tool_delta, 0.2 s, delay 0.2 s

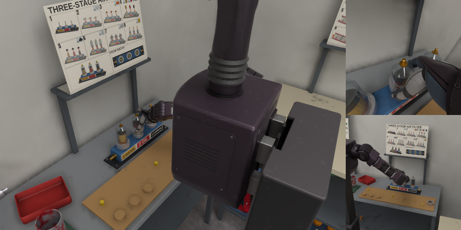R -147 746 969, -56 83 -4, -6 1 100, 52, tips 13 4 105, 20 68 105, 5 69 105, -9 36 47, -18 35 43. Base. Camera 852, 1 58 82, 100 -2 0

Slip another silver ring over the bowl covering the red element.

R493500509500500500486t501523498i499489499m500488498r500500500l500500500 B500500500
